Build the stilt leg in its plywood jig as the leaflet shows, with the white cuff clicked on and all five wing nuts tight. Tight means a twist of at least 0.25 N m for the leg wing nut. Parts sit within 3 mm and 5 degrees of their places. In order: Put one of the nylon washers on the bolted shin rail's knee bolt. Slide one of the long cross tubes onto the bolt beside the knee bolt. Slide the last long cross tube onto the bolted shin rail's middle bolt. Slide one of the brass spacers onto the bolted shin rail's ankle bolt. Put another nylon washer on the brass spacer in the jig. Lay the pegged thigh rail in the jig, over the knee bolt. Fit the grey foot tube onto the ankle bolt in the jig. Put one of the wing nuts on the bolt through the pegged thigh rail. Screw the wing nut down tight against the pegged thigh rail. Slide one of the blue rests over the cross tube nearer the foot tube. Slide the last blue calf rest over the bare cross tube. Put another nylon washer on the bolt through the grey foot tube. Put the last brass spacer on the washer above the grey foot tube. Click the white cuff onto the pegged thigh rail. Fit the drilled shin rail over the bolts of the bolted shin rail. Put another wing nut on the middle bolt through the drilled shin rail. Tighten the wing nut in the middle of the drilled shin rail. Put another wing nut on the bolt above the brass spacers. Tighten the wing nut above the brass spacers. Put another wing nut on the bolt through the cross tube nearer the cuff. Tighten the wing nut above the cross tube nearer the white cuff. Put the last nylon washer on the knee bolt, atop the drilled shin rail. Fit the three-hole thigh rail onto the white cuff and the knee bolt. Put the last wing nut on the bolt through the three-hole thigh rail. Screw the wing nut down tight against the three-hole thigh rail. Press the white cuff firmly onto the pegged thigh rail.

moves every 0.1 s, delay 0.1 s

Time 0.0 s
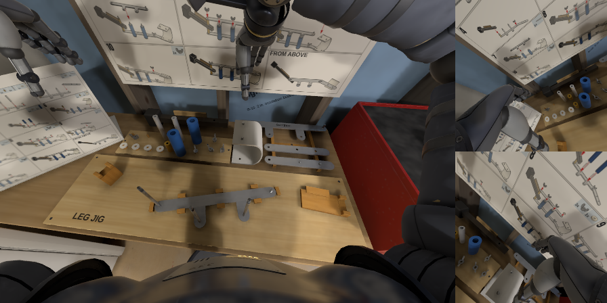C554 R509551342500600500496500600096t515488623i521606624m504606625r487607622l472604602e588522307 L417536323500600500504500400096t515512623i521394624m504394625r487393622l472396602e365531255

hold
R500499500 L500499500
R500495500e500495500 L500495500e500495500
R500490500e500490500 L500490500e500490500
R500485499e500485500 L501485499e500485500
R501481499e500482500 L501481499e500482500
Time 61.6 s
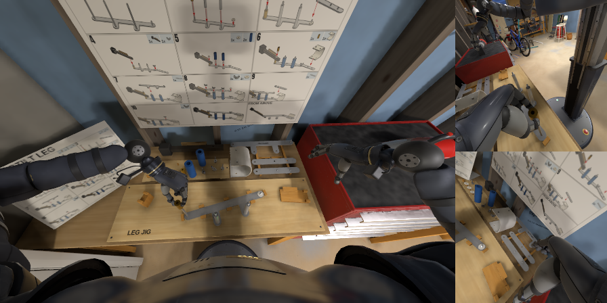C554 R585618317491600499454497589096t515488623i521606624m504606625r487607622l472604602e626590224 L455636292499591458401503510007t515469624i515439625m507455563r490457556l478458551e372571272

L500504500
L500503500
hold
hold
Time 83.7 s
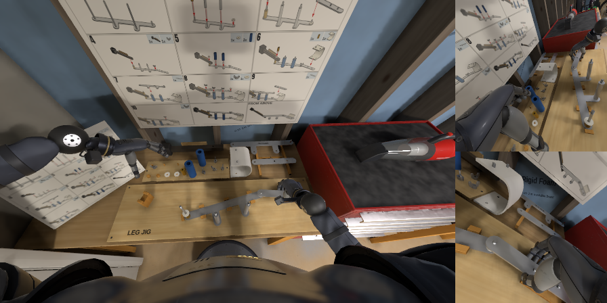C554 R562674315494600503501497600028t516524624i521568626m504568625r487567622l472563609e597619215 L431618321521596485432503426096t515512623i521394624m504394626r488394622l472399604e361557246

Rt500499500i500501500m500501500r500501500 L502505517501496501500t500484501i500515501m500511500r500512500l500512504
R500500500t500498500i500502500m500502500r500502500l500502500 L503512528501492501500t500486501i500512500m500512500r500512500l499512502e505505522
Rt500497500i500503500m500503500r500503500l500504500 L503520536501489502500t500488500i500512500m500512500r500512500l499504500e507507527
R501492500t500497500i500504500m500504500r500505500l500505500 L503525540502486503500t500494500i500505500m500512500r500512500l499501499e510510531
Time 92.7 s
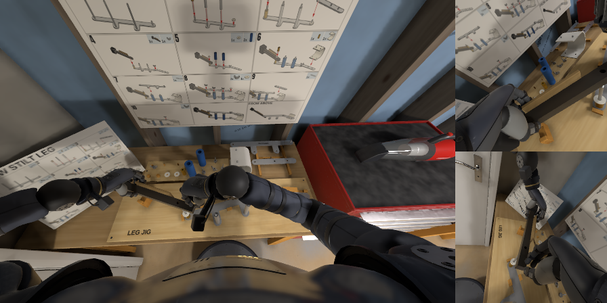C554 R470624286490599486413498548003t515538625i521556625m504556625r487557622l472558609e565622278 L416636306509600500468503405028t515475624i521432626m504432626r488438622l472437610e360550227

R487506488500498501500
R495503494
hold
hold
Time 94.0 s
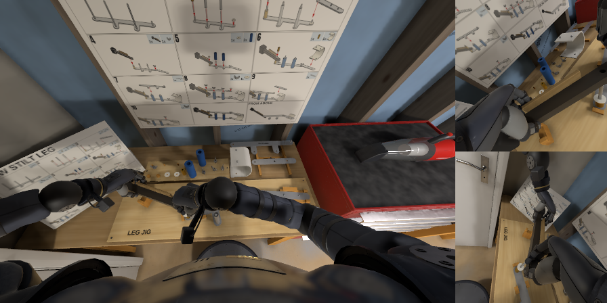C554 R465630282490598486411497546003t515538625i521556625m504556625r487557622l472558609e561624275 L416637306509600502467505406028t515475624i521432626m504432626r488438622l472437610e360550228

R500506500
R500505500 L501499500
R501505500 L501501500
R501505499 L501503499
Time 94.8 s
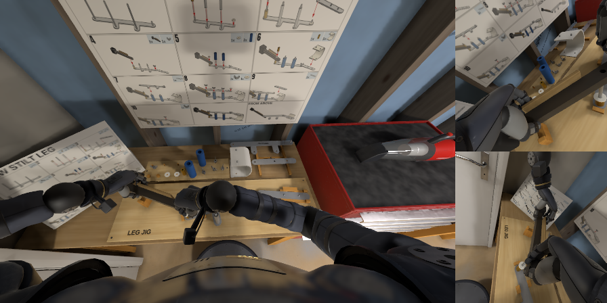C554 R465635283489598486411497546003t515538625i521556625m504556625r487557622l472558609e563625273 L415640306509600502467505406028t515475624i521432626m504432626r488438622l472437610e360551229

hold
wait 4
R500499499 L501498499
hold
hold
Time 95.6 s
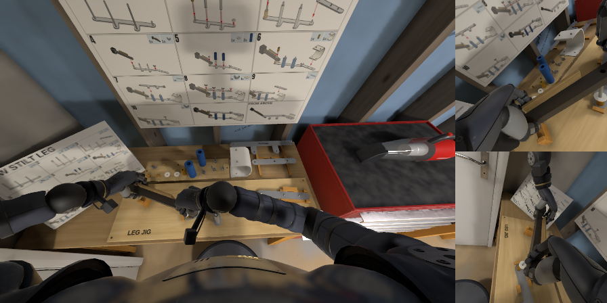C554 R465636283490598486411497546003t515538625i521556625m504556625r487557622l472558609e564625273 L416641306509600502467505406028t515475624i521432626m504432626r488438622l472437610e360551229

R501502499 L500499499
R501510499 L501508499
R501520499 L501518500
R500527500 L501526500
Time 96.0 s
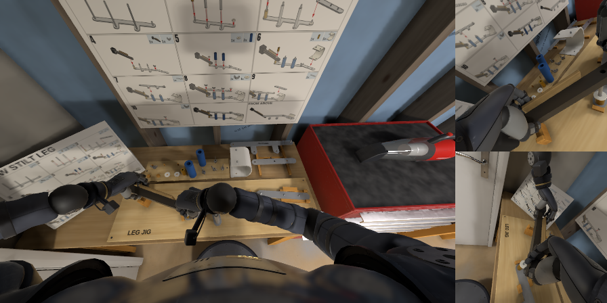C554 R465639282490598486411497546003t515538625i521556625m504556625r487557622l472558609e565625272 L416643306509600502467505406028t515475624i521432626m504432626r488438622l472437610e360552230

R500530500 L500528500
R501527499 L501526499
R501521499 L501519499
R501511500 L501509499
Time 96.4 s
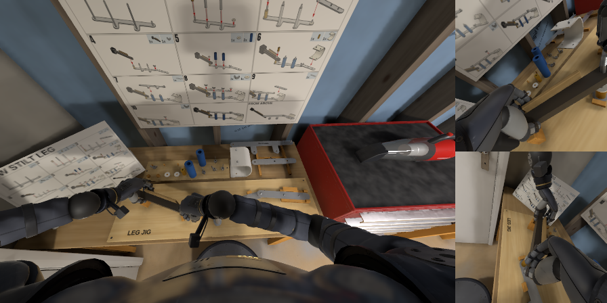C554 R465650282490598486411497546003t515538625i521556625m504556625r487557622l472558609e568627267 L416656306509600501467504406028t515475624i521432626m504432626r488438622l472437610e360557236

R501504500 L501501499
hold
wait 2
L501499500
R501500499
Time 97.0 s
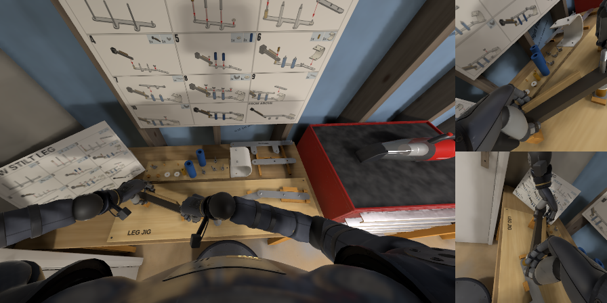C554 R465652282490598486411497546003t515538625i521556625m504556625r487557622l472558609e569627266 L416657306509600502467505406028t515475624i521432626m504432626r488438622l472437610e360559238

R501502499 L501501499
R501504499 L501502499
R501505500 L501503499
R500504500 L501503499
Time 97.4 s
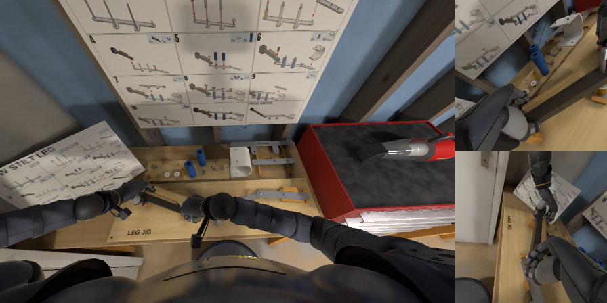C554 R466653282490598486411497546003t515538625i521556625m504556625r487557622l472558609e569627266 L416658306509600502467505406028t515475624i521432626m504432626r488438622l472437610e361559238

R500504500 L501503499
R500504499 L501503500
R501505499 L501503500
R501504499 L500502499
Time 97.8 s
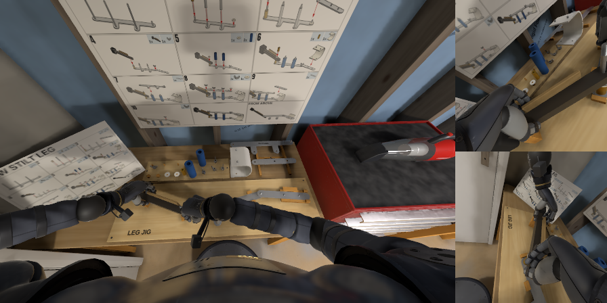C554 R465655282490598486411497546003t515538625i521556625m504556625r487557622l472558609e570627265 L416660306509600502467505406028t515475624i521432626m504432626r488438622l472437610e361561239

R501502500 L500501499
Li499516496
R500500500
L500500499500500500500
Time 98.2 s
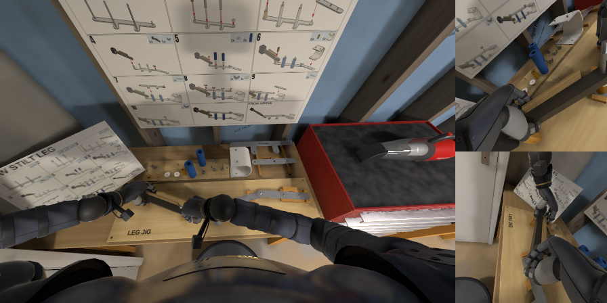C554 R465657282490598486411497546003t515538625i521556625m504556625r487557622l472558609e570627265 L416661306509600502467505406028t515475624i521432626m504432626r488438621l472437610e361561240

Li500516495
hold
R501498500 L500502500t502475492i500513497m500509497
R502489501 Lt501491498i500504499m500503499
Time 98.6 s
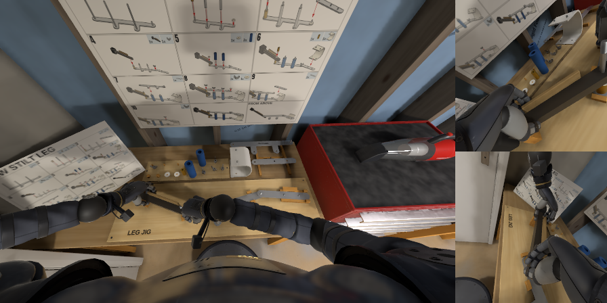C554 R465657282490598486411497546003t515538625i521556625m504556625r487557622l472558609e570627265 L416661306509600502466505406028t515474624i521431626m504431626r488438621l472437610e361561239

R505478504500501500500 L500501499t500501500i499499500m500499500r500499500l500499500
R515472513500503500500 Lt500502500i499498500m500498500r500497500l500497500
R526470521501504500500 L500499500t500503500i500497500m500497500r500496500l500496500
R534472526501505500500 L501493500t500504500i500496500m500496500r500495501l500495500
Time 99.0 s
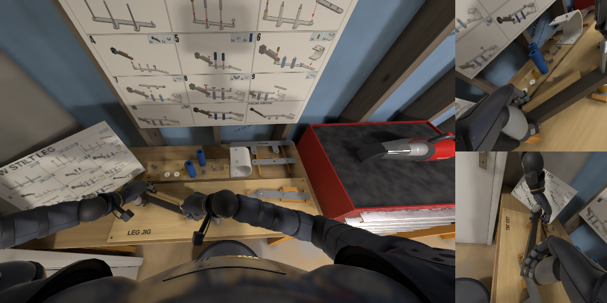C554 R469649285489598486412497548003t515538625i521556625m504556625r487557622l472558609e571626268 L416661306509600503466505406032t515477624i520429626m504430626r488437621l472436610e361561240

R538475529501505499500 L501484500t500510500i500490499m500490499r500487501l500487500
R541477531500506499500 L500477499t500509500i500491499r500487500l500487500
R541479532500506499500 L500474500i501495499m500495499r500489500l501488499
R541480532501507499500 L500480500t500502500
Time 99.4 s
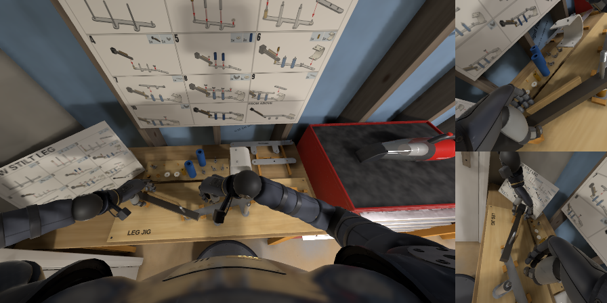C554 R484637297488599489417497555003t515538625i521556625m504556625r487557622l472558609e583620272 L416655305509600502467505406050t515485625i520420626m504420626r488425622l472423610e360558237

R542480531501507499500 L500488500l500497500
R543480529501507499500 L501495500
R544479527501507499500 L501498500
R545478522501507499500
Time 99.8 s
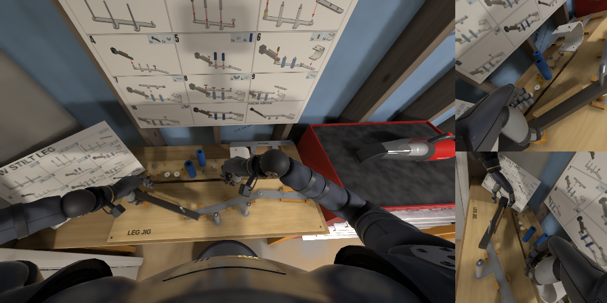C554 R503629311488599491423497563003t515538625i521556625m504556625r487557622l472558609e598612274 L416649306509600502467505406053t515487624i521419625m504420625r488420622l472417609e360555234

R547478518500508499500
R549478514500508499500
R550477509501507499500
R550477504501507499500
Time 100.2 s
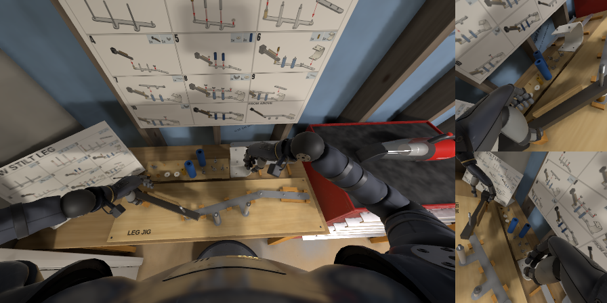C554 R523619319489599493431497572003t515538625i521556625m504556625r487557622l472558609e613600270 L416649306509600502467505406053t515487625i521419625m504420625r488420622l472417609e360555234

R551478500500508499500
R551478496500508499500
R550479493501507499500
R541485493501505499500e528420463
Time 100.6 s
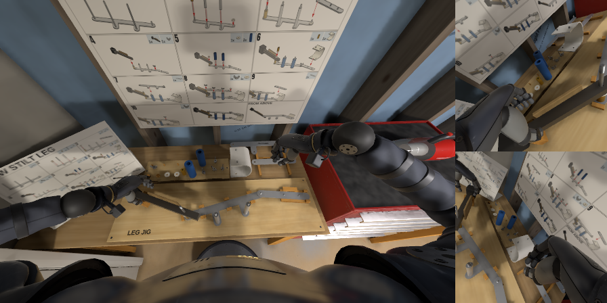C554 R546609319489599496439497579003t515538625i521556625m504556625r487557622l472558609e629581257 L416649305509600502467505406053t515487625i521419625m504420625r488420622l472417609e360555234

R531491495500503499500e517409475
R526494497499503500500e504406481 L499500500
R529496498500504500500e494420481
R540502498500505499500e490441478
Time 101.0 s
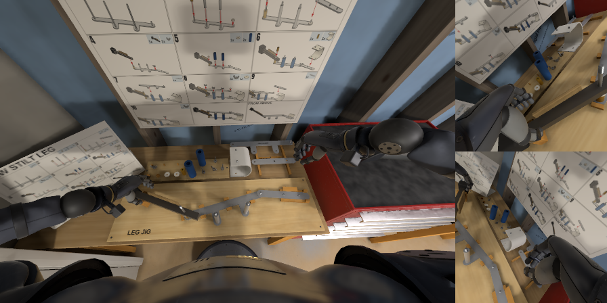C554 R561604317490599497444497583003t515538625i521556625m504556625r487557622l472558609e637543245 L416649306509600502467505406053t515487625i521419625m504420625r488420622l472417609e360555234

R549511498501506499500
R546522499501505500500
R536529501500504500500
R523528503500503499500
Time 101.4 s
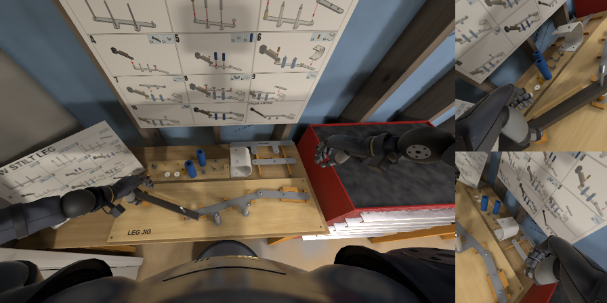C554 R579608317490599499451496587003t515538625i521556625m504556625r487557622l472558609e633525236 L416649306509600502467505406053t515487625i521419625m504420625r488420622l472417609e360555234

R513522503500502499500
R505511501
hold
hold
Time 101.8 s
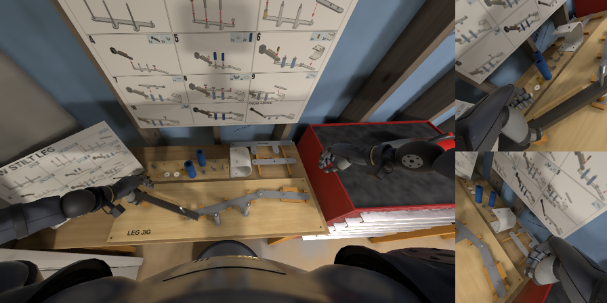C554 R586618317490600499454497589003t515538625i521556625m504556625r487557622l472558609e634528237 L416649305509600502467505406053t515487625i521419625m504420625r488420622l472417609e360555233

hold
hold
R500500501
R500500502 L499501501
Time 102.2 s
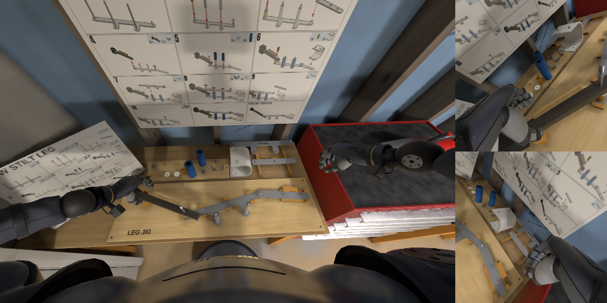C554 R586618317491600499454497588003t515538625i521556625m504556625r487557622l472558609e634528238 L416649305509600502467505406053t515487625i521419625m504420625r488420622l472417609e360555234

hold
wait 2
Lt500501500i500499500m500501500
Lt500506501i498492502m501513495r500507498l501503500
Lt500515501i496483501m501527480r501527486l503520497
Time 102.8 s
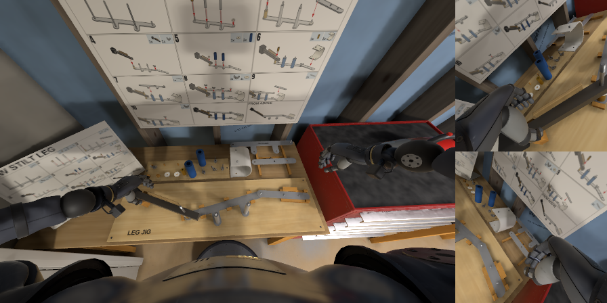C554 R586618318491600499454497589003t515538625i521556625m504556625r487557622l472558609e634529238 L416649306509600502467505406053t515487625i521419625m504420625r488420622l472417609e360555234

Lt500521499i495481499m502531462r502537466l506539481
Lt500518498i496485497m502522461r502529453l505539459
Lm501509473r502513464l503520457
Lr501502483l500504473
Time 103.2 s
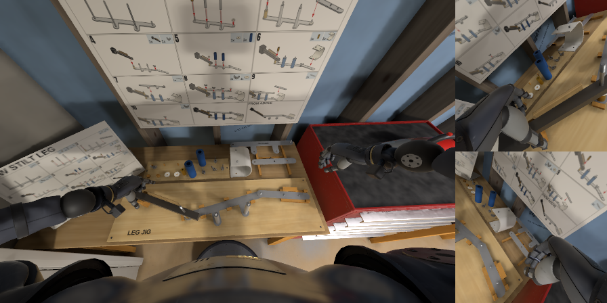C554 R586618318491600499454497589003t515538625i521556625m504556625r487557622l472558609e634529238 L416649306509600502467505406067t515508624i516398625m506454588r489458587l478457588e360555234

Lm500500494l500499490
Lr500499496l501500496
hold
Lr500500498
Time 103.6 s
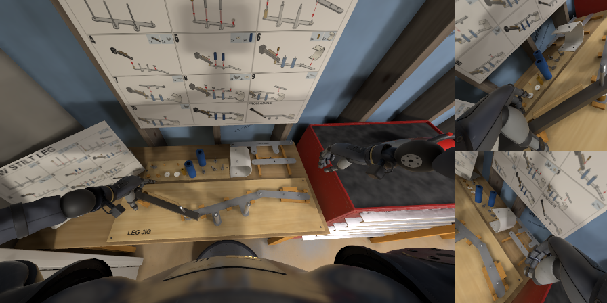C554 R586618318491600499454497589003t515538625i521556625m504556625r487557622l472558609e634529238 L416649306509600502467505406071t515512623i515396624m506456574r490460569l479461561e360555234

Lr500500499
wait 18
L508495505t500488502i500507501
L517491511500499499500t500482502i500512501
L528491518499498498500t500484501i500512500
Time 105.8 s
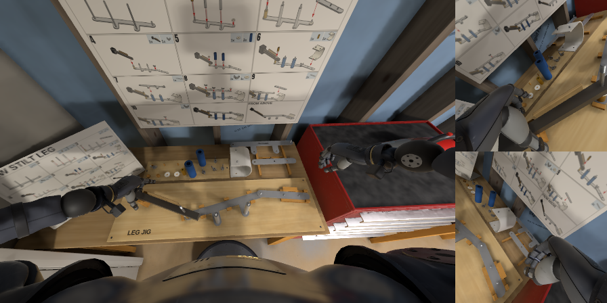C554 R586618318491600499454497589003t515538625i521556625m504556625r487557622l472558609e634529238 L417649307509600502467505406067t515509623i515398625m506456574r490460566l479461559e360555235

L538494524499497497500t500489500i500507499e504517534
R500501501 L544496528499497497500t500495500i500509500
L545498530499497496500t500494500i500505500
L546500529498496496500i500504500
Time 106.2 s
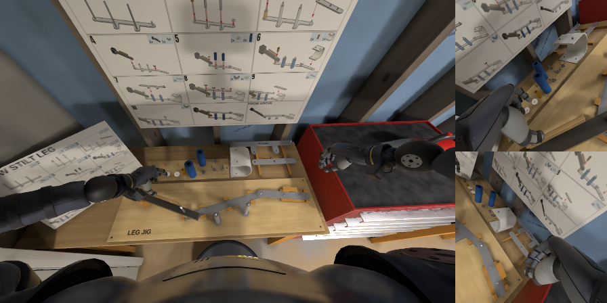C554 R586618318491600499454497588003t515538625i521556625m504556625r487557622l472558609e634529238 L432646316513599501470505405043t515492625i515412626m506456574r490460566l479461559e362562248

L546500528499496496500i500503500
L546499528499496495500t500494500i500508500r500500499
L546500529499496495500t500499500i500502500r499500500e526518543
L546500529499496495500t501491499i501509499m500500499r500500499
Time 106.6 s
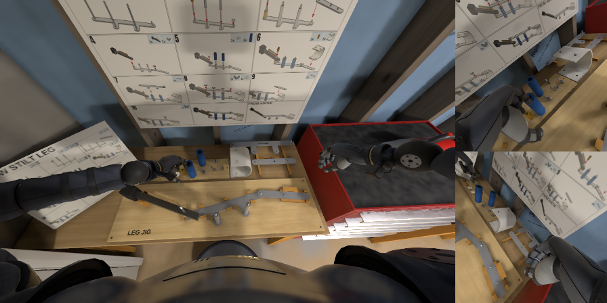C554 R586618318491600499454497589003t515538625i521556625m504556625r487557622l472558609e634529238 L452646328519598499476504403034t515487625i515419626m506456574r490460566l479461559e370573267

L546501529499496496500t500502500i500498500m500500501r500500501
L546503529499496496500m500500501r500500501
L545508528500496495500r499500500
L542517526500496495500r500500499e538521525
